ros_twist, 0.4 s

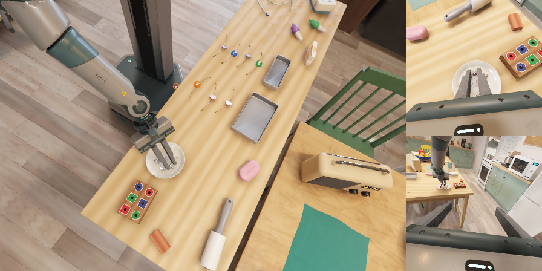R 546 -30 275, 46 79 -39, 88 -48 7, 128. L 535 580 28, 19 54 -82, 94 -34 0, 18. Camera 700 726 802, -38 -12 -92, -50 86 10

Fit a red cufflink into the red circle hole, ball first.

right_twist: {linear: {x: 0.000, y: 0.000, z: 0.000}, angular: {x: 0.00, y: 0.00, z: 0.00}}
right_gripper: {position: 0.128}
left_twist: {linear: {x: 0.000, y: 0.004, z: -0.006}, angular: {x: 0.00, y: 0.00, z: 0.00}}
left_gripper: {position: 0.018}
